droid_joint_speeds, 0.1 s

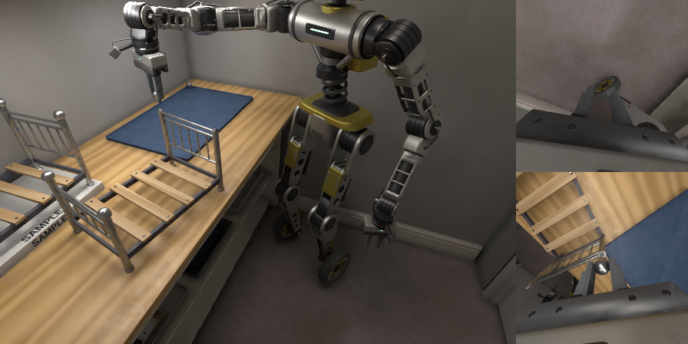R joints 89 25 -75 58 -98 102 -155, 579 -198 1075, 0 1 -100, 12 -99 -1, 25. L joints -32 18 -2 63 -153 32 -146, 49 350 513, 0 0 -100, 71 -71 0, 30. Torso joints 471. Base. Camera 846 651 1430, -48 -63 -62, -79 61 0

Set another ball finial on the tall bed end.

[-0.03, 0.00, -0.01, 0.01, -0.01, -0.03, 0.00, 1.00, 0.00, 0.00, 0.00, 0.00, 0.00, 0.00, 0.00, 0.72, 0.000, 0.000, 0.000, 0.00]
